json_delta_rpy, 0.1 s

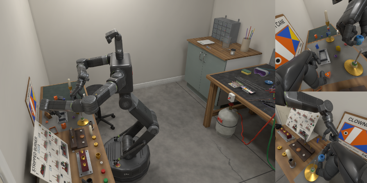R 333 234 1025, -19 36 -91, 82 57 5, 11, tips 17 29 106, 18 65 108, 6 45 64, -10 42 57, -22 41 53. L 466 306 983, -31 -14 -94, -42 91 0, 13, tips 17 -27 106, 17 -67 107, 7 -43 74, -10 -40 66, -21 -39 60. Base. Camera -12 1637 1943, -7 -86 -51, -100 9 -1

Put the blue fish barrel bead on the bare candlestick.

{"right": {"position": {"x": -2.9, "y": 3.8, "z": -1.8}, "grip": 0.07}}
